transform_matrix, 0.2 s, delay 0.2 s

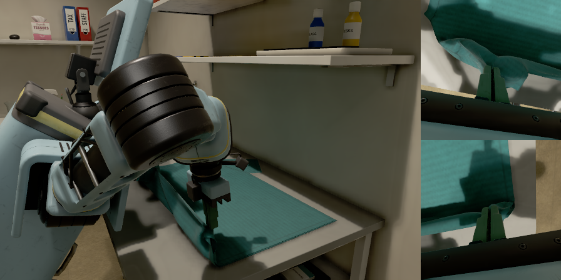R 370 -284 868, 11 1 -99, 0 -100 -1, 2. L 378 171 937, 3 0 -100, -1 -100 0, 2. Base. Camera 63 -805 1236, 48 83 -27, 86 -50 0
right matrix: 0.994 0.004 0.111 0.370 0.003 -1.000 0.010 -0.284 0.111 -0.010 -0.994 0.868; gripper: 0.002
left matrix: 1.000 -0.009 0.028 0.378 -0.009 -1.000 0.001 0.171 0.028 -0.001 -1.000 0.937; gripper: 0.002
base: 0.000 0.000 0.000

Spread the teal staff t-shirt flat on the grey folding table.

right matrix: 0.994 0.004 0.109 0.363 0.003 -1.000 0.012 -0.278 0.109 -0.012 -0.994 0.867; gripper: 0.000
left matrix: 1.000 -0.001 0.027 0.371 -0.001 -1.000 0.000 0.177 0.027 0.000 -1.000 0.936; gripper: 0.000
base: 0.007 -0.005 -0.002
